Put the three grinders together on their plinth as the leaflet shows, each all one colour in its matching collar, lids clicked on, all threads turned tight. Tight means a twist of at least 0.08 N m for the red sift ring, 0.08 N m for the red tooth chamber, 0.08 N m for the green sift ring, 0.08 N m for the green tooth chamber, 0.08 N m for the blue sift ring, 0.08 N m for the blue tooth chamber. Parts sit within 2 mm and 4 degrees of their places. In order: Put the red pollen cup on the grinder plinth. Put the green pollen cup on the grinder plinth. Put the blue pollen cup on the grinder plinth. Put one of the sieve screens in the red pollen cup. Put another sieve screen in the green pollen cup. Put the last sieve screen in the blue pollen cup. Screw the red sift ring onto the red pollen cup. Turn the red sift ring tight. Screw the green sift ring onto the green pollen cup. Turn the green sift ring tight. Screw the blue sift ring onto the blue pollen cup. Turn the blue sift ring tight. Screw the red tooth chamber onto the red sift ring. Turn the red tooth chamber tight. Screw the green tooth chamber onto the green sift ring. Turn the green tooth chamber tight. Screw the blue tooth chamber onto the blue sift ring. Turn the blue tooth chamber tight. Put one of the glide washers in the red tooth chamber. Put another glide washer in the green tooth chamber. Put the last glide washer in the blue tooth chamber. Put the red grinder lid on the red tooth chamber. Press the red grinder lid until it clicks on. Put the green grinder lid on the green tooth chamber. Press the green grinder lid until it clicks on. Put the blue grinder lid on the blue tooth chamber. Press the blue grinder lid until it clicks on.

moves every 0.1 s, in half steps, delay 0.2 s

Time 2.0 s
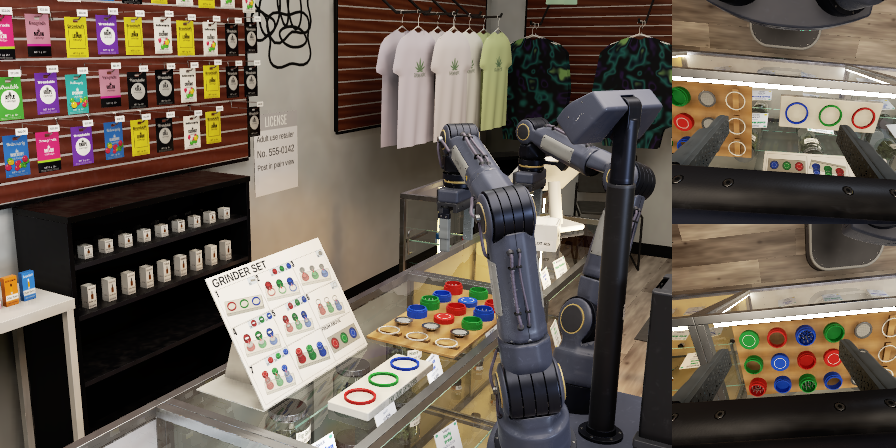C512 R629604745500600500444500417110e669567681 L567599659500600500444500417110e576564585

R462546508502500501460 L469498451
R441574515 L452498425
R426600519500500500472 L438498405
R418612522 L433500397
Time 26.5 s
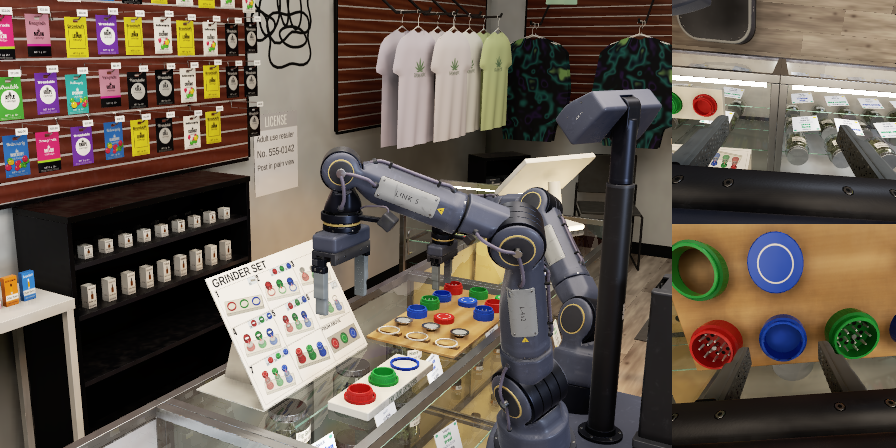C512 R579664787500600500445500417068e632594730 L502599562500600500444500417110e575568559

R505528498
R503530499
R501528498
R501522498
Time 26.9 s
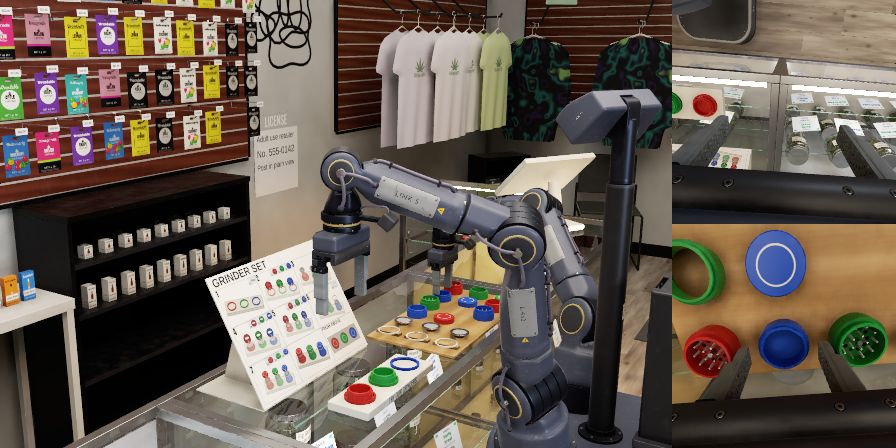C512 R579669787500600500445500417068e633594731 L502599562500600500444500417110e575568559

hold
R503502499
hold
hold
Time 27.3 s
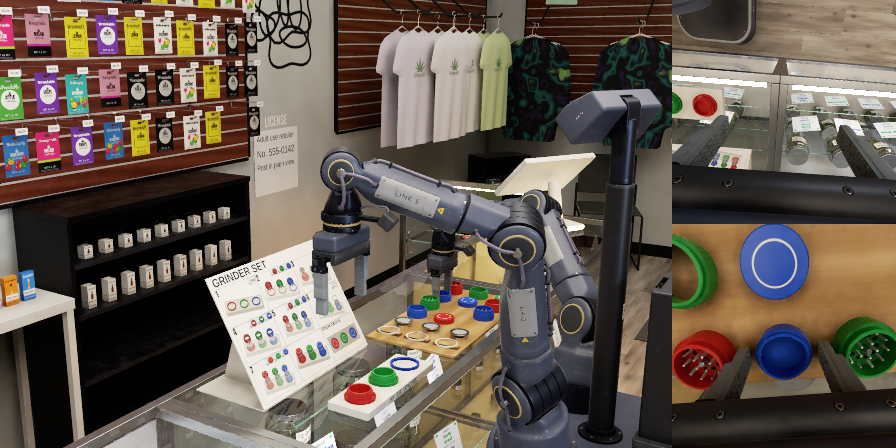C512 R579673787500600500445500417068e632595732 L502599562500600500444500417110e575568559

R501498498500500500460
R501498498500500500460
R501498498500500500460
hold
R501498498500500500460
R501498498500500500490
R501498498500500500490
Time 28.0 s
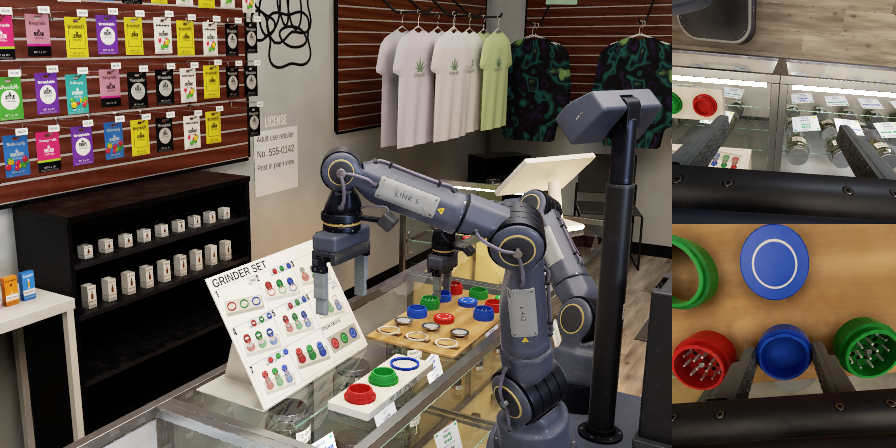C512 R579672787500600500445500417055e632595732 L502599562500600500444500417110e575568559

R501488498500500500490
R501474498
R499450493
R495436482
R486444451
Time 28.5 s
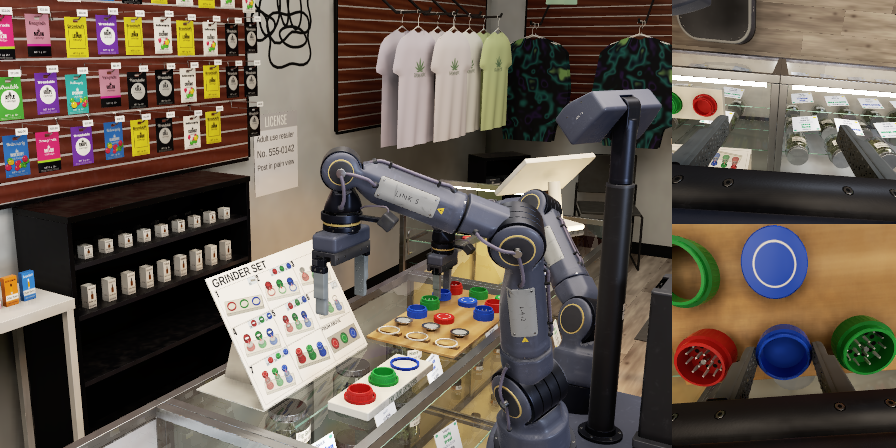C512 R579670787500600500445500417055e632595731 L502599562500600500444500417110e575568559

R476466417
R466484387
R462492370
R460498364e510466462
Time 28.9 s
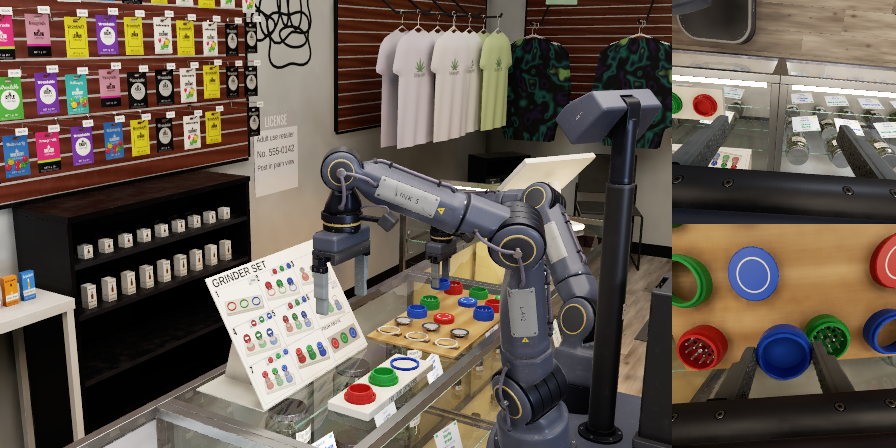C512 R576660778500600500445500417055e634588726 L502599562500600500444500417110e575568559

R458498363
R457498361
R457498361
R459498366
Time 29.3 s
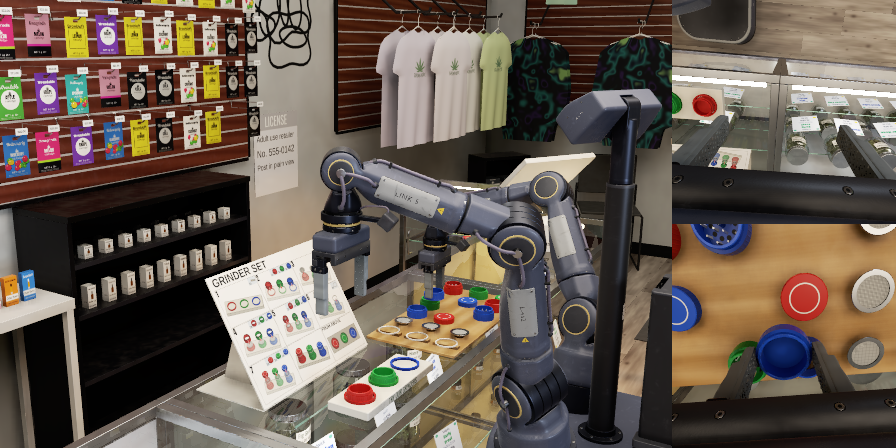C512 R568660751500600501445501417055e636580717 L502599562500600500444500417110e575568559

R457500362
R458498363
R459500366
R459502362
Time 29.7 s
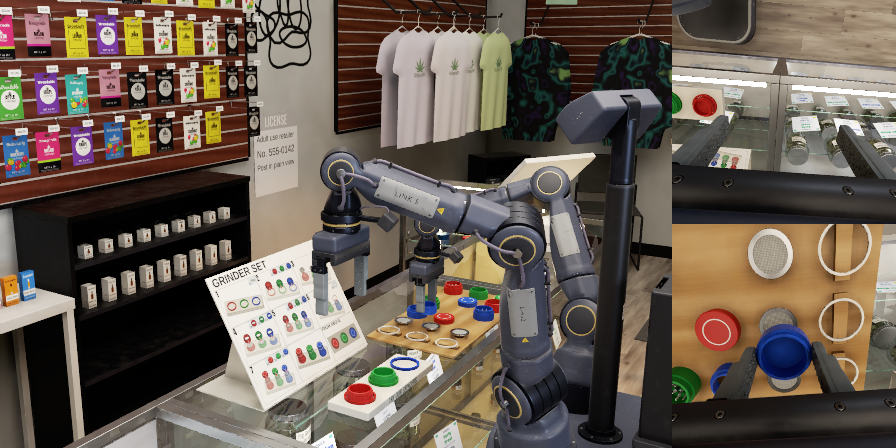C512 R558660722500600501445501417055e632577711 L502599562500600500444500417110e575568559

R458504363
R459510366e439510474
R460516369e432514471
R462518374
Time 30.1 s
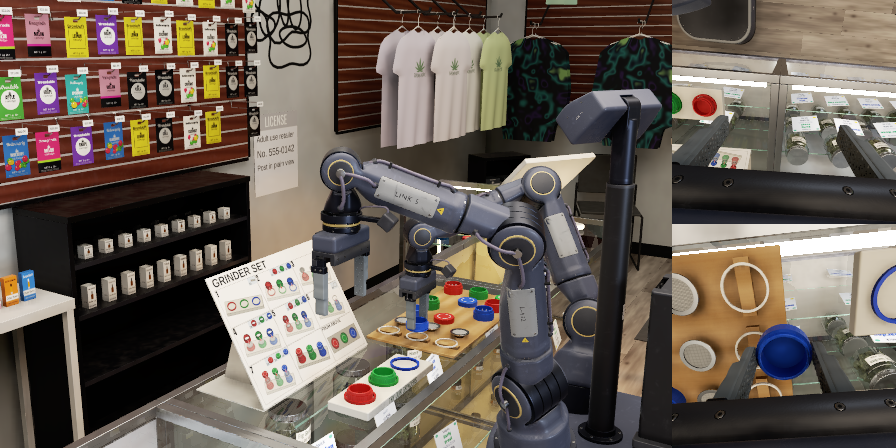C512 R549660694501600501445501417055e623576705 L502599562500600500444500417110e575568559

R466514389
R476510421
R488504456
R498500486
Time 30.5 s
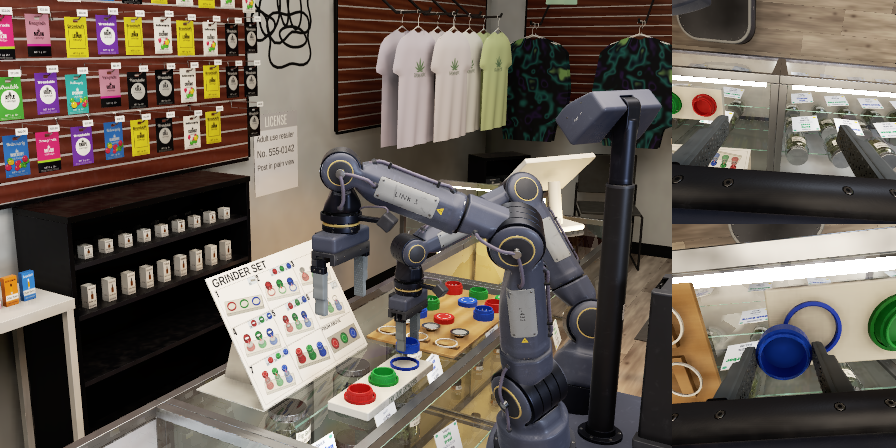C512 R541664669501600501445501417055e609579697 L502599562500600500444500417110e575568559

hold
hold
hold
hold
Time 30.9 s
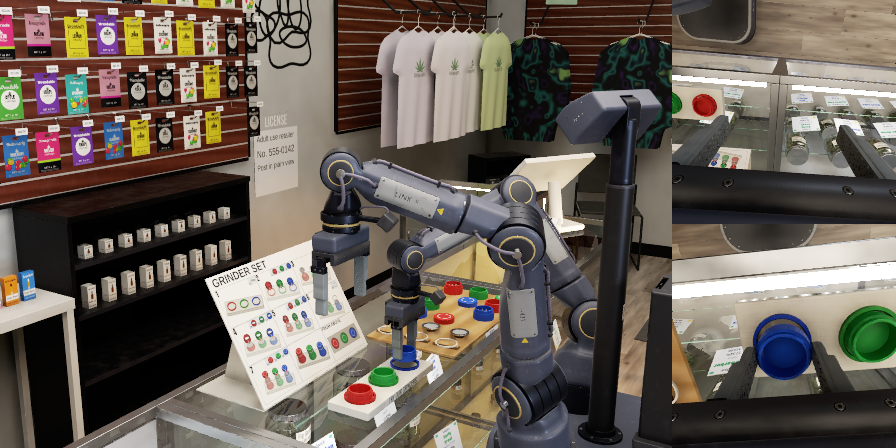C512 R539665662500600500445500417055e606579695 L502599562500600500444500417110e575568559

hold
R504500504
hold
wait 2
R504502500
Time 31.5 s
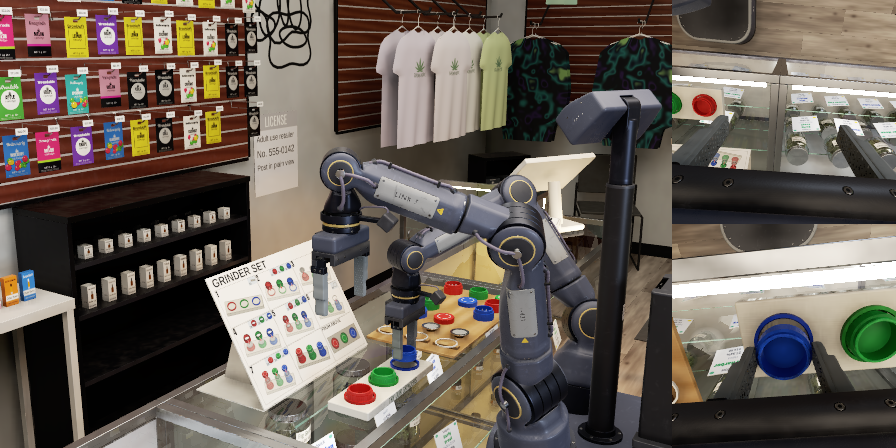C512 R540665663500600500445500417055e606579695 L502599562500600500444500417110e575568559

R504508500
R504512502
R504514502
R502512501
R503510499
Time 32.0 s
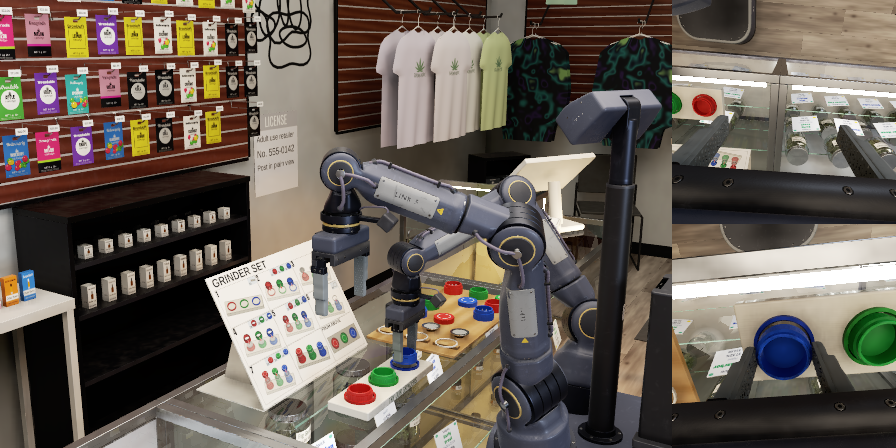C512 R540667663500600500445500417055e605580695 L502599562500600500444500417110e575568559

R502508501
R504506502
hold
R503500499
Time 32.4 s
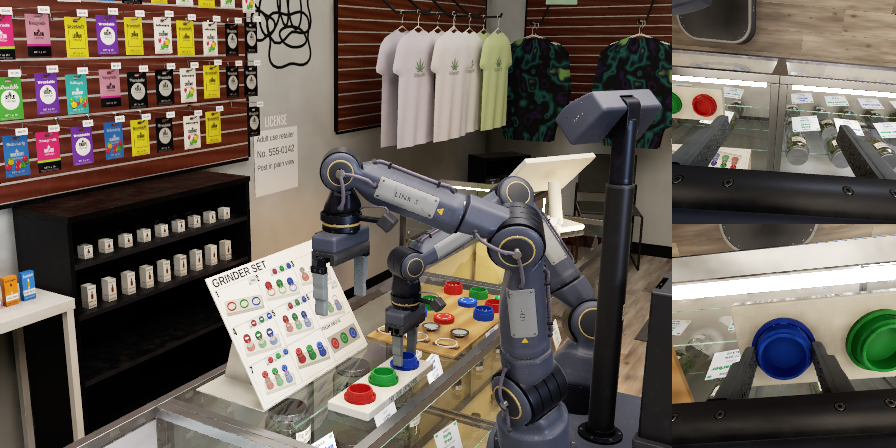C512 R540669663500600500445500417055e605580695 L502599562500600500444500417110e575568559

hold
hold
R503500499499500502513
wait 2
R503500499500500500500
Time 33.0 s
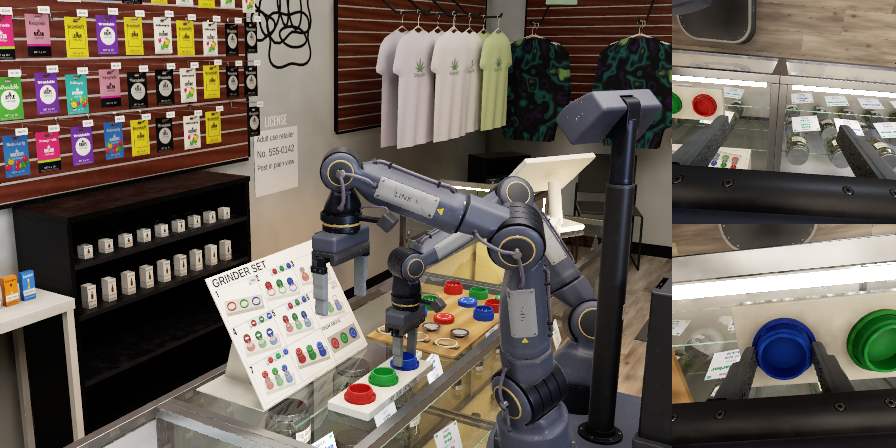C512 R540669663500600500445500417055e605580695 L502599562500600500444500417110e575568559

hold
hold
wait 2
R504490502
R504478502
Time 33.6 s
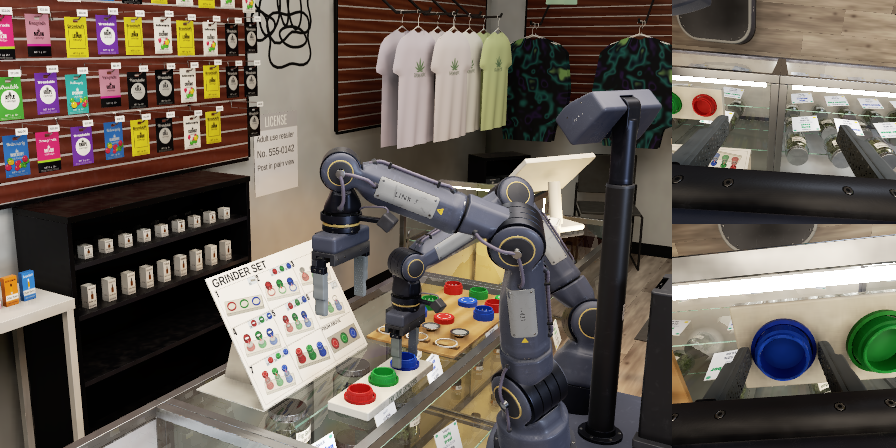C512 R540670663500600500445500417068e605580695 L502599562500600500444500417110e575568559

R504460502
R506452505
R519462521
R537482543
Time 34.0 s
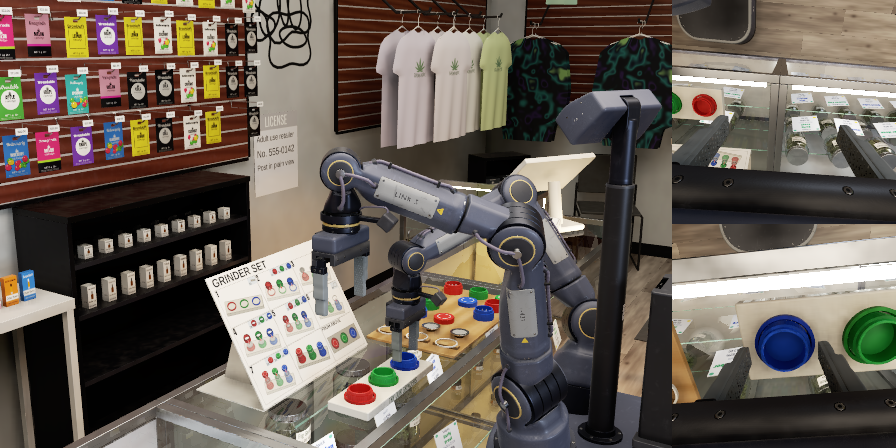C512 R540664663500600500445500417068e606579695 L502599562500600500444500417110e575568559

R561496575
R577500596
R589500609e599482535
R592504612
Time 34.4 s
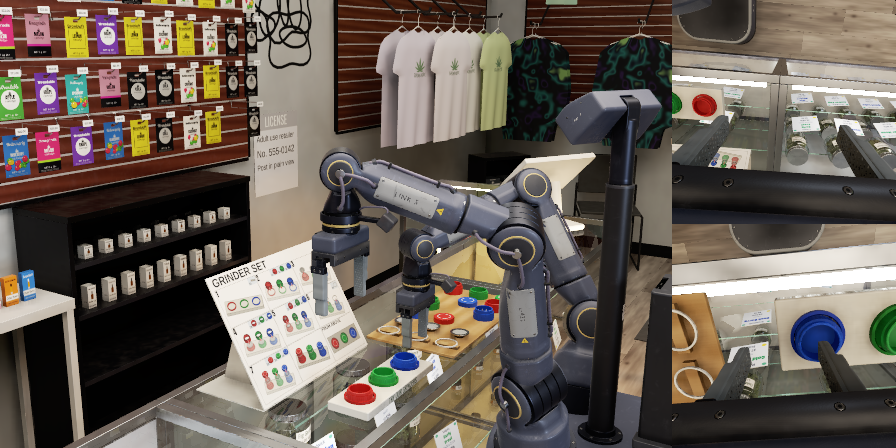C512 R548661674500600500445500417068e615576698 L502599562500600500444500417110e575568559

R592512612
R590522611
R584528604
R574528590
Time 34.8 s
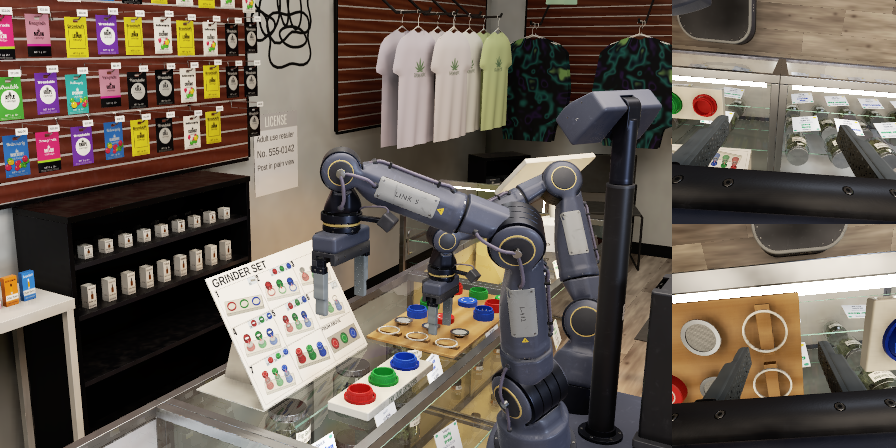C512 R567663697500600500445499417068e636572704 L502599562500600500444500417110e575568559

R554520562
R531510533
R513502513
R504500504
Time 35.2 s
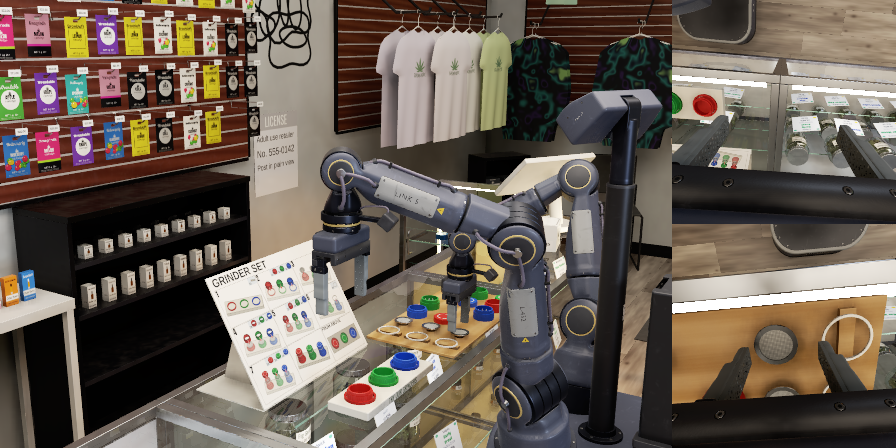C512 R579668713500600499445499417068e647571703 L502599562500600500444500417110e575568559

hold
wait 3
R501498498
hold
R502500496
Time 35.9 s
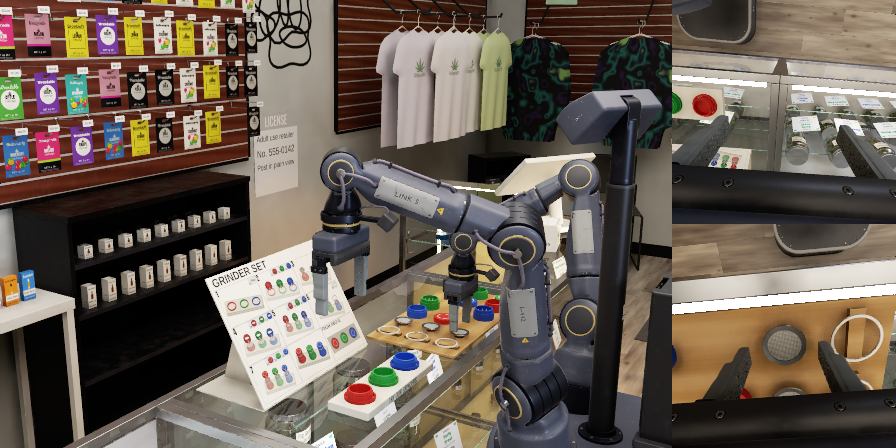C512 R580668714500600500445500417068e648571703 L502599562500600500444500417110e575568559

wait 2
R502498501
R502500501
R502506501
R503512499
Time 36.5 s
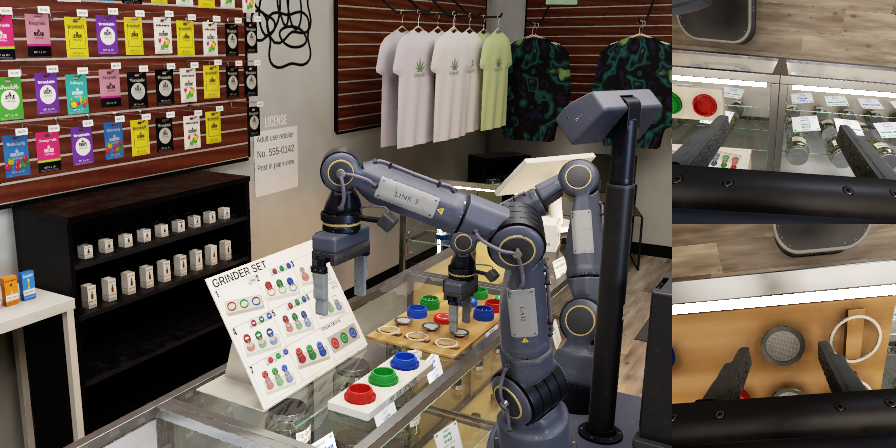C512 R580668714500600500445500417068e648571703 L502599562500600500444500417110e575568559

R503514499
R502514501
R502512501
R503508499
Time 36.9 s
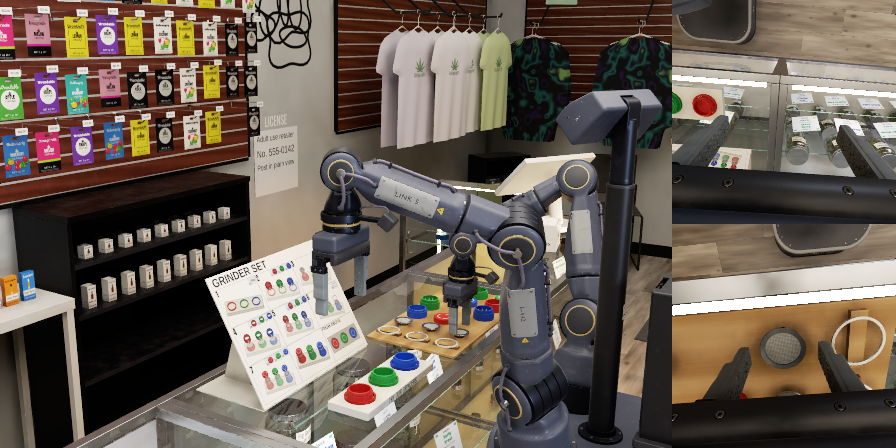C512 R580670714500600500445500417068e647571704 L502599562500600500444500417110e575568559

hold
hold
hold
R503498499500500500479
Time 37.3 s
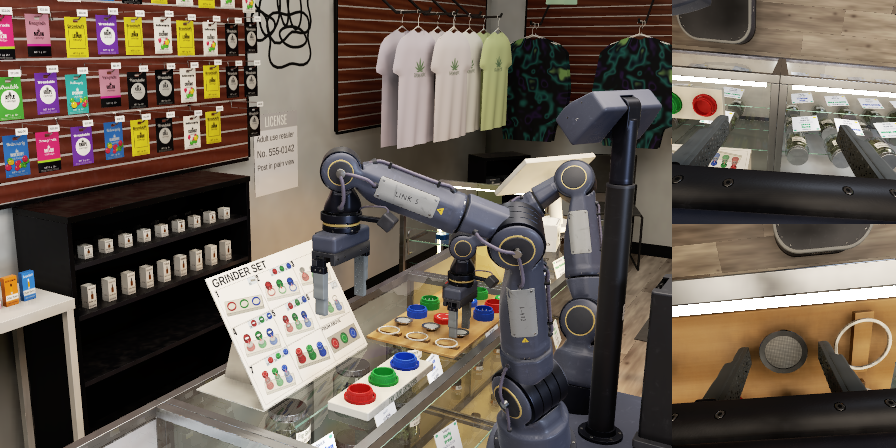C512 R580672714500600500445500417068e646572704 L502599562500600500444500417110e575568559

hold
hold
hold
hold
hold
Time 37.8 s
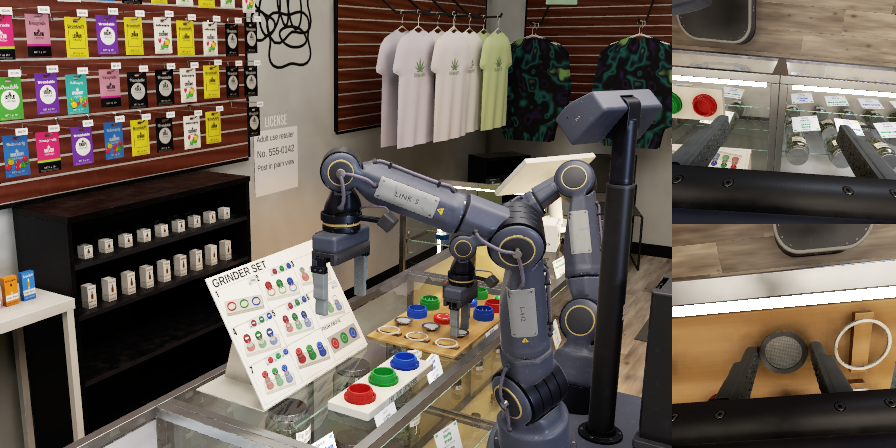C512 R580672714500600500445500417049e646572704 L502599562500600500444500417110e575568559

hold
R502490501
R501476498
R498450495
R492432485
R473438460
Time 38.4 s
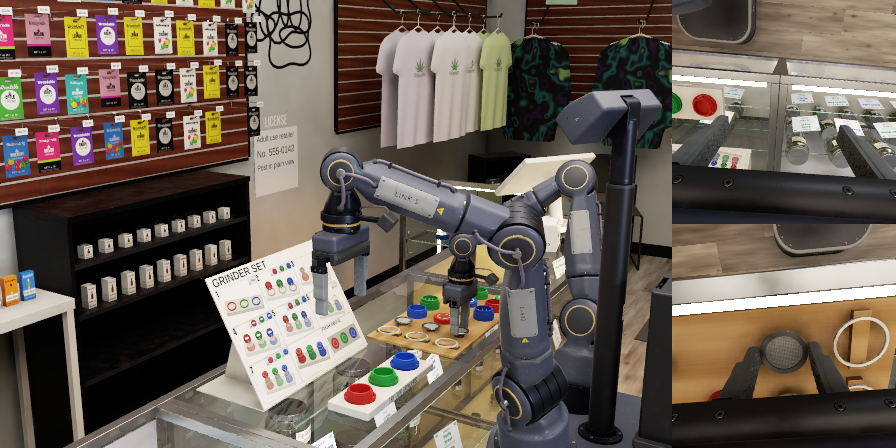C512 R580670714500600500445500417049e647571704 L502599562500600500444500417110e575568559

R451460431
R433482406
R424494393
R417498383
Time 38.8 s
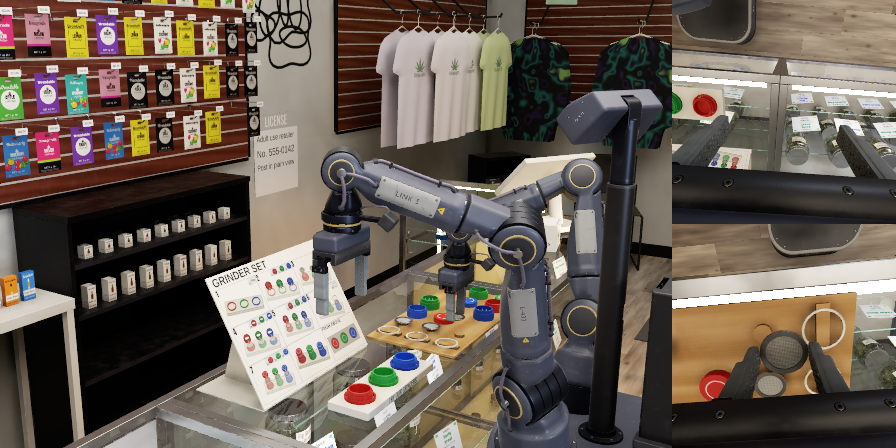C512 R574659706500600500445500417049e647570701 L502599562500600500444500417110e575568559

R417500383e401518498
R419500384e397520487
R420500387e397522474
R420498387e397526460
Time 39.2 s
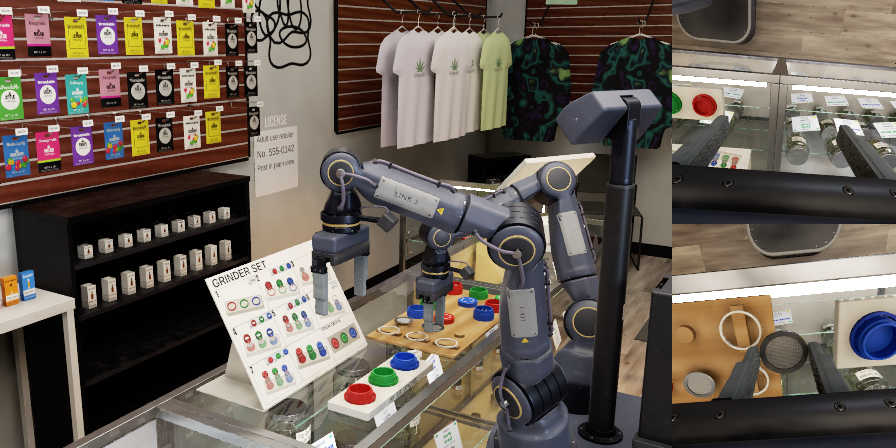C512 R557658683501600500445501417049e629573702 L502599562500600500444500417110e575568559

R418498386
R416500385
R418502386
R420508387
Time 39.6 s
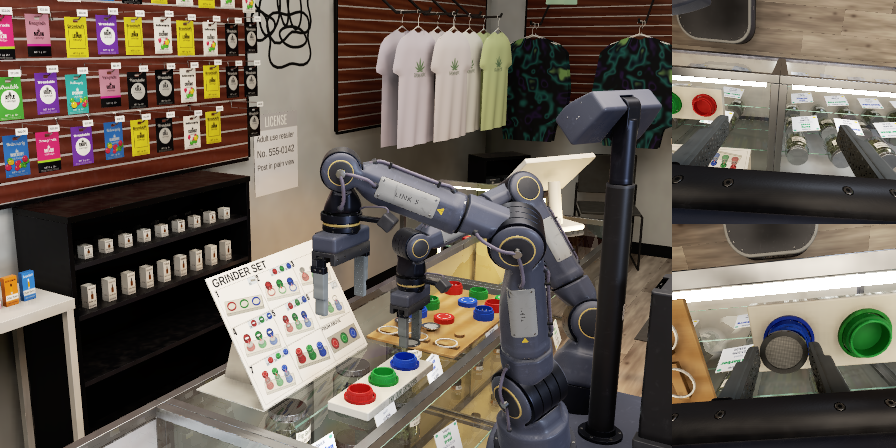C512 R540658660501600500445501417049e607578694 L502599562500600500444500417110e575568559

R419514388
R424518393
R434516407
R457510438
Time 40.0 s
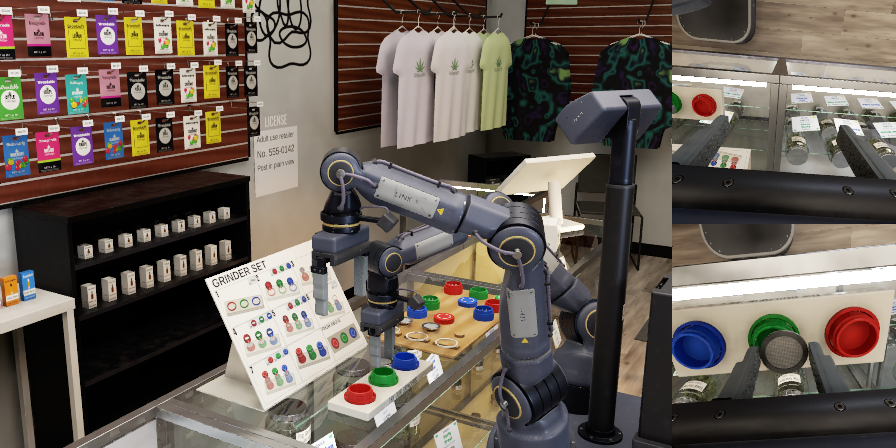C512 R523660636501600500445501417049e588588677 L502599562500600500444500417110e575568559

R476506468
R492500489
hold
R502498501
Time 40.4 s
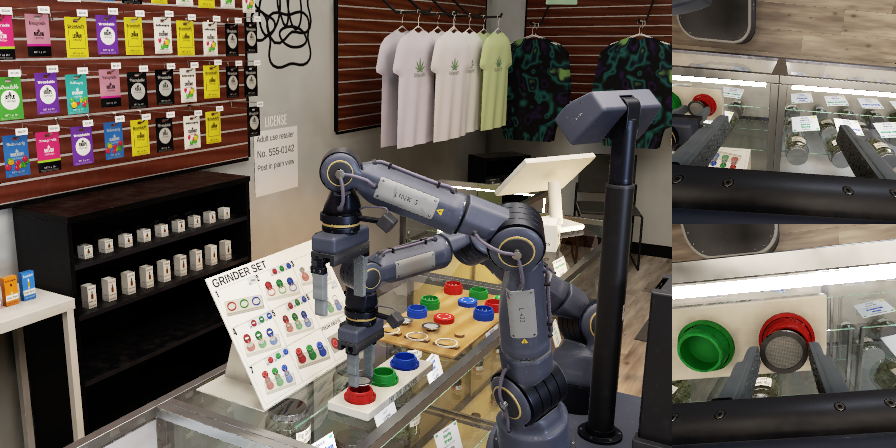C512 R512663621501600500444501417049e579598663 L502599562500600500444500417110e575568559

hold
hold
R504502502
R503506504
R503508504
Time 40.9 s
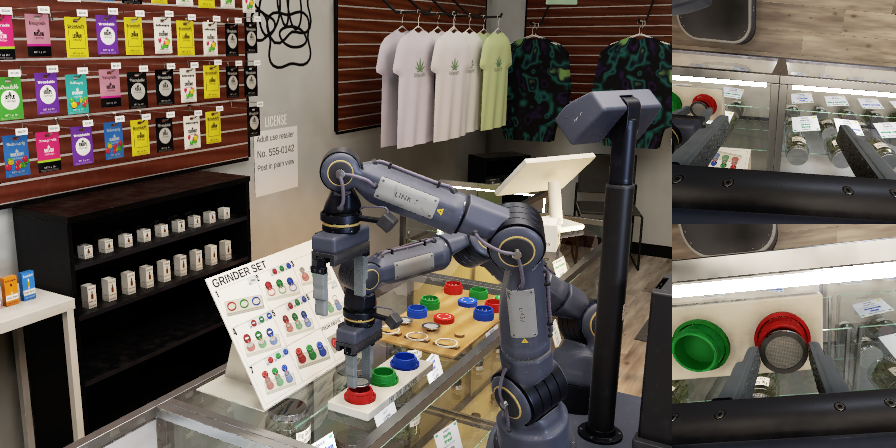C512 R512663621500600500445500417049e579598662 L502599562500600500444500417110e575568559

R502510501
R502508501
R502508501
R504506502
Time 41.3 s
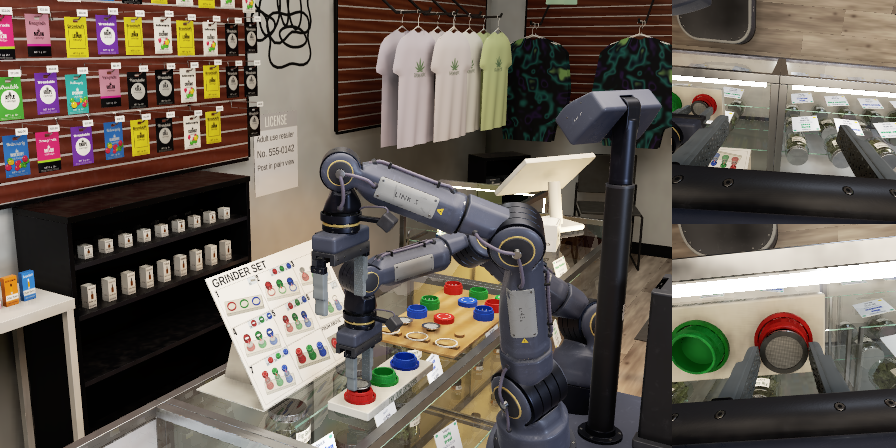C512 R512665621500600500445500417049e578599662 L502599562500600500444500417110e575568559

R504506500
hold
hold
R502500501500500500519
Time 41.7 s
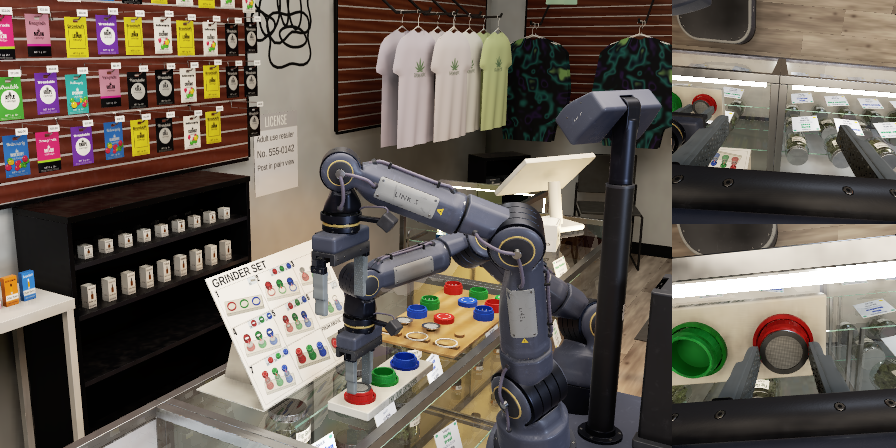C512 R512666621500600500445500417049e578599663 L502599562500600500444500417110e575568559

hold
hold
hold
hold
hold
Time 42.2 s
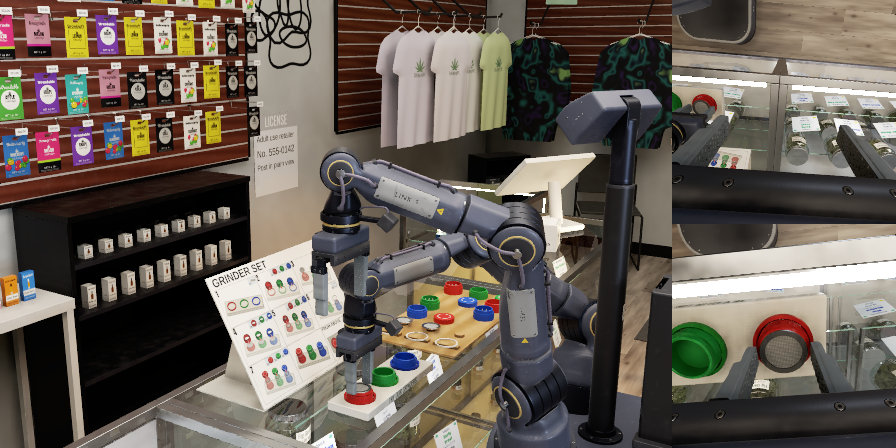C512 R512666621500600500445500417060e578599663 L502599562500600500444500417110e575568559

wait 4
R505498503e496504507
hold
hold
hold
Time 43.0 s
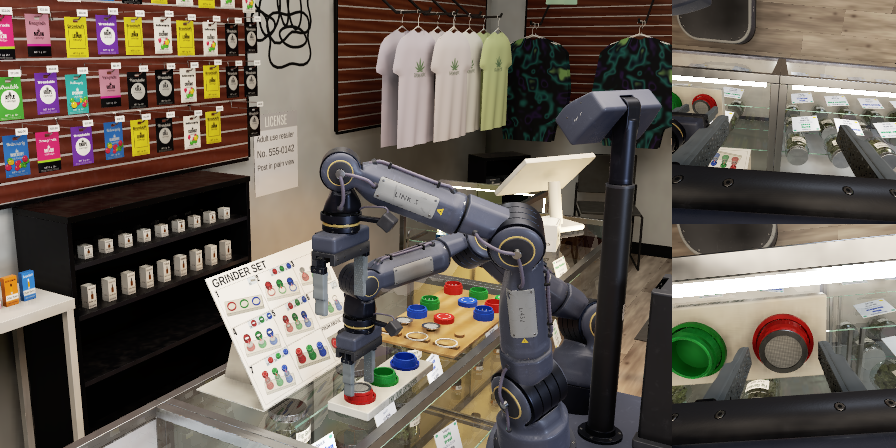C512 R512666621500600500445500417068e578599663 L502599562500600500444500417110e575568559

R503488499
R504480500
R506470505
R510468516
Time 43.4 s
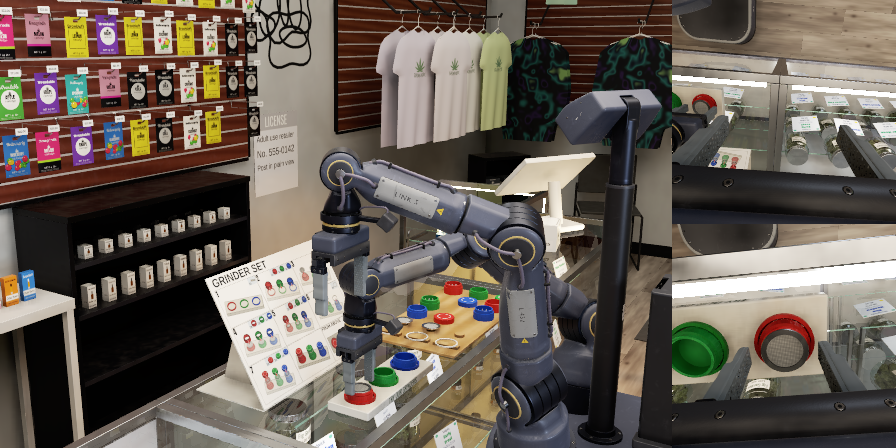C512 R512665622500600500445500417068e578599664 L502599562500600500444500417110e575568559

R524476546
R541490579
R555496610
R562498622
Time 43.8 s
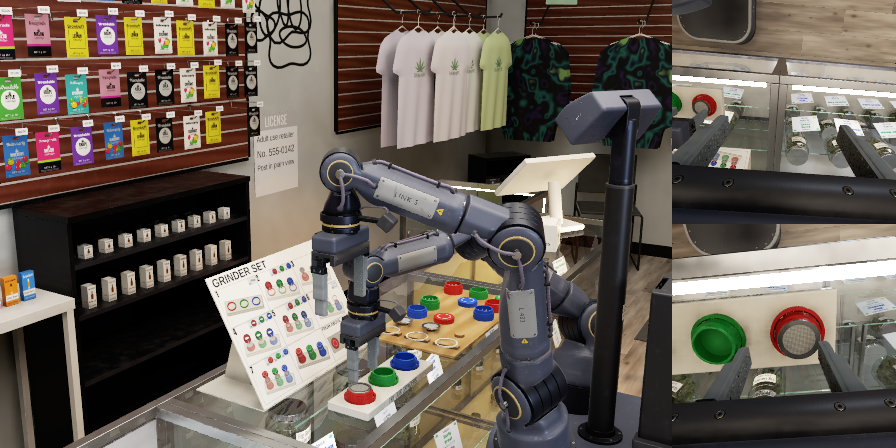C512 R515660628500600500445500417068e581595667 L502599562500600500444500417110e575568559

R566498629
R566500629e572466589
R566500629e574474581
R565498626e577478569
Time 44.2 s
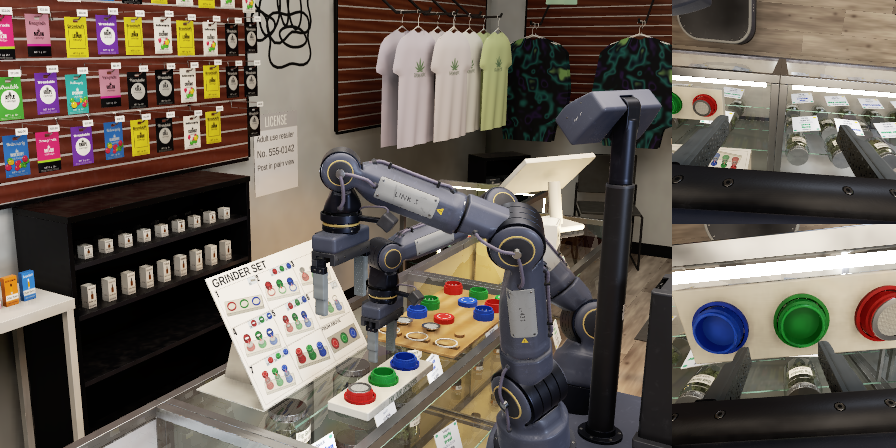C512 R527660653500600500445500417068e594585685 L502599562500600500444500417110e575568559

R566498629
R566498629
R565502626
R563504625
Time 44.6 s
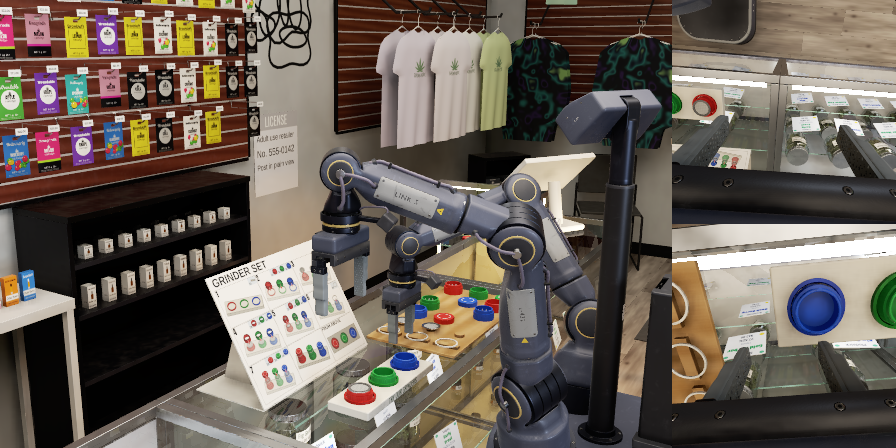C512 R540660679500600500445500417068e610580701 L502599562500600500444500417110e575568559

R562514627
R564522628
R560528617
R555526605
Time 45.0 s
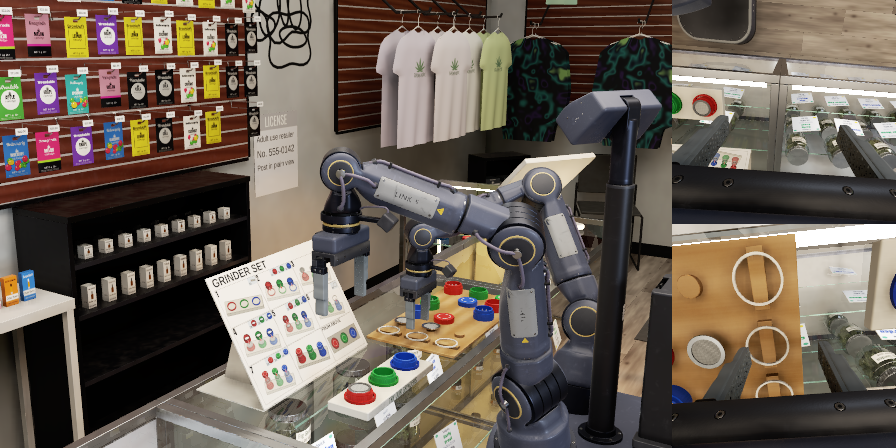C512 R553662706500600500445500417068e626577708 L502599562500600500444500417110e575568559

R538520572
R523510540
R510504516
hold
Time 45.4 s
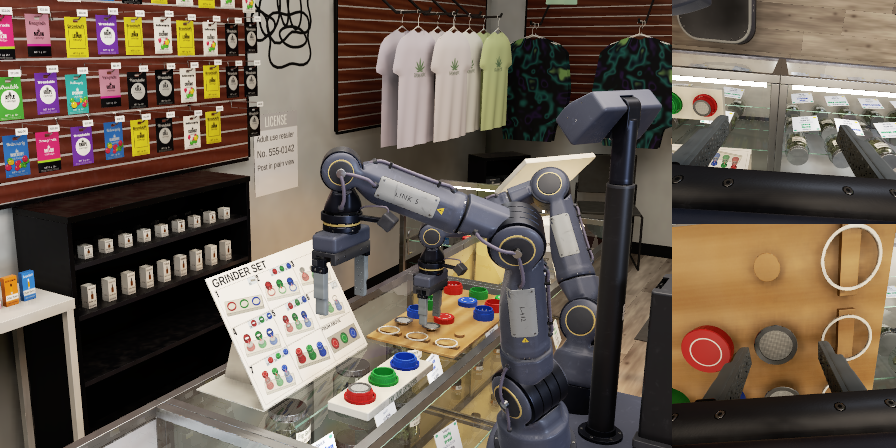C512 R562667724500600499445499417068e633578712 L502599562500600500444500417110e575568559

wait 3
R501498498
R499498497
hold
R501500498
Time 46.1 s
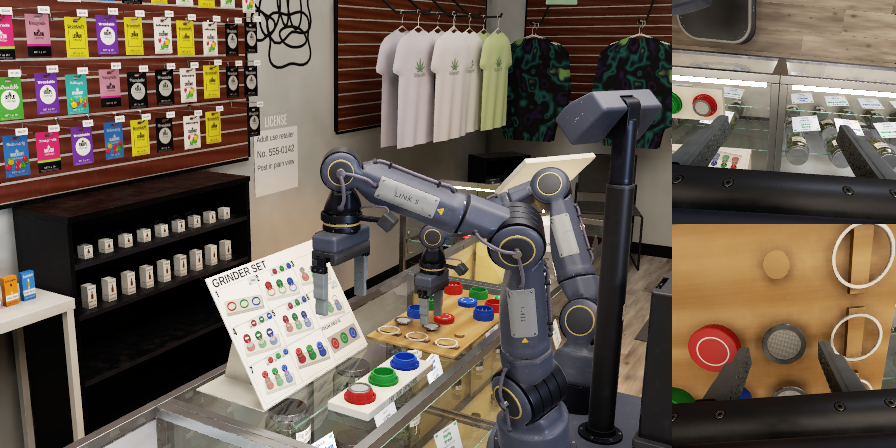C512 R563668726500600500445500417068e634578713 L502599562500600500444500417110e575568559

hold
hold
R504504500
R504510500
R504514500
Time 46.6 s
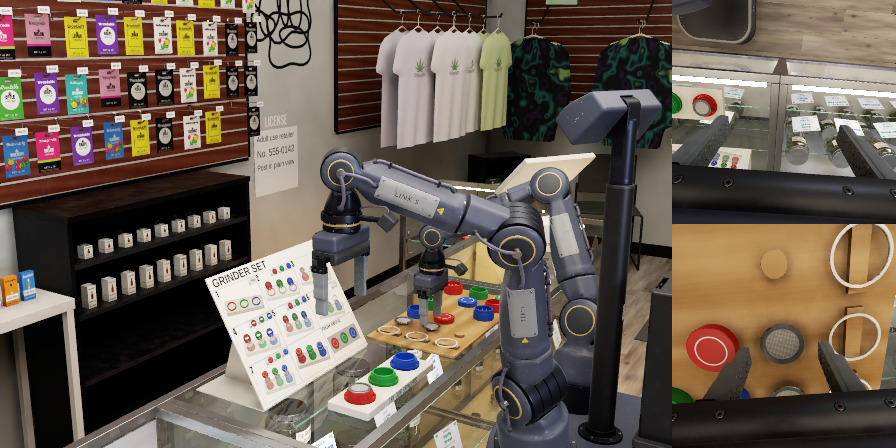C512 R563668725500600500445500417068e634578713 L502599562500600500444500417110e575568559

R503516499e497506510
R503516499e499506511
R502512501
hold
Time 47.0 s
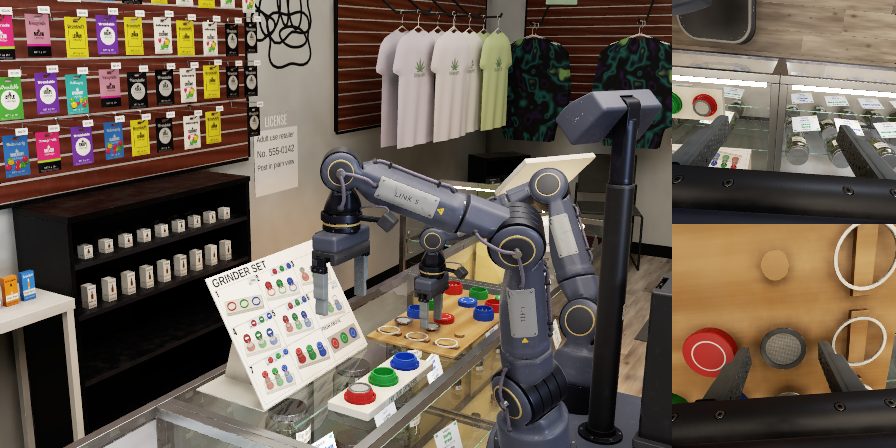C512 R563670725500600500445500417068e633578714 L502599562500600500444500417110e575568559

R503500499
hold
hold
R503498499500500500479
hold
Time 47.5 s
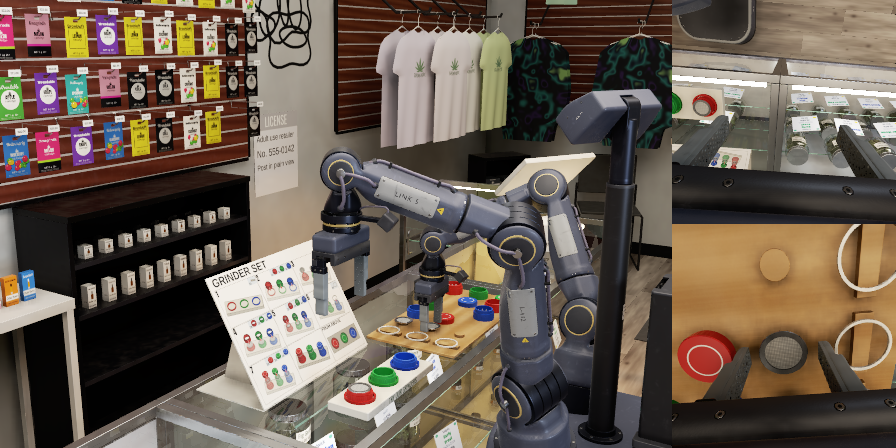C512 R563672725500600500445500417068e633579714 L502599562500600500444500417110e575568559

hold
hold
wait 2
R502498501
R502490501
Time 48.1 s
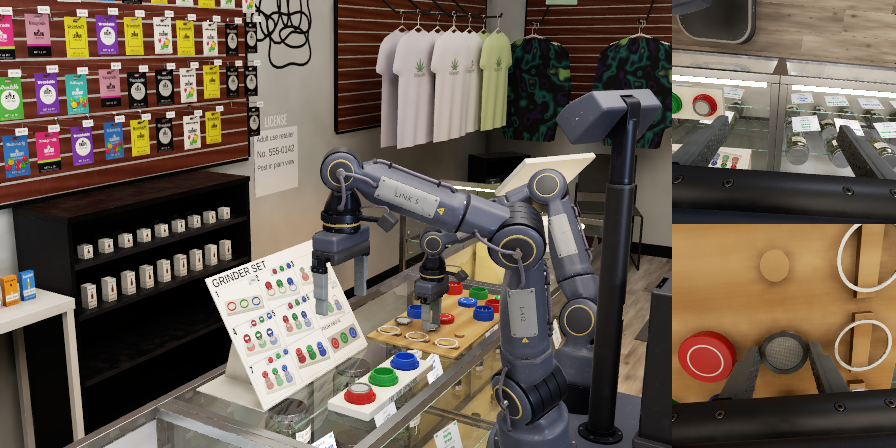C512 R563672725500600500445500417049e633579714 L502599562500600500444500417110e575568559

R500476496
R495454482
R486438464
R470448429
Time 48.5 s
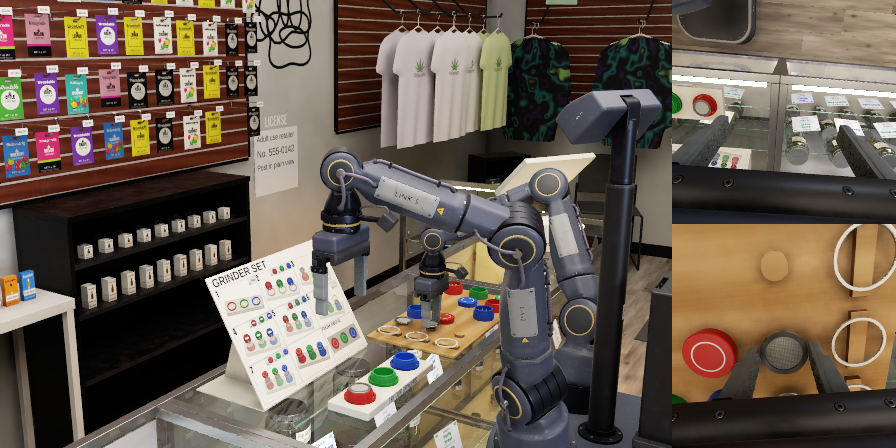C512 R563669725500600500445500417049e633578714 L502599562500600500444500417110e575568559

R457470398
R448488380
R443494371
R443498367
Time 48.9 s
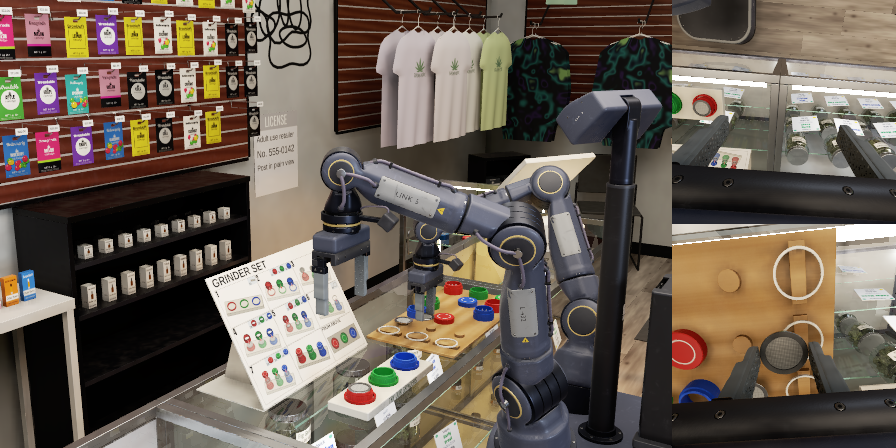C512 R556660709500600500445500417049e631576710 L502599562500600500444500417110e575568559

R446500371
R447500373e425516467
R445500372
R442502369
